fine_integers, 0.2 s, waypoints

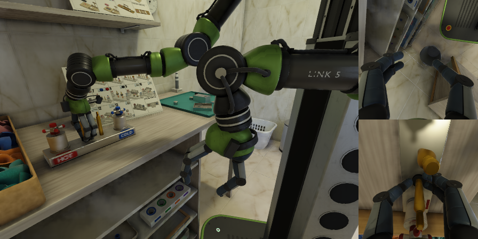R 641 65 49, -1 0 -100, -94 34 1, 20, tips 0 -20 145, 12 16 146, -12 17 146. L 210 221 52, 38 -1 -93, -93 0 -38, 60, tips 0 39 145, 12 -38 146, -12 -38 146. Base. Camera 193 521 314, 21 -91 -36, -98 -22 -2
64087,6476,4880,18078,-25656,-94,1970,0,-1992,14507,1151,1646,14619,-1152,1731,14620,20953,22137,5193,-20097,20160,-3968,5964,0,3893,14519,1151,-3782,14649,-1152,-3782,14649,0,0,0

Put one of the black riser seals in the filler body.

64118,6439,4847,18080,-25652,-95,459,0,-1492,14407,1151,1194,14531,-1151,1219,14532,20955,22136,5194,-20086,20156,-3947,6050,0,3928,14513,1151,-3862,14652,-1152,-3862,14652,2,0,0
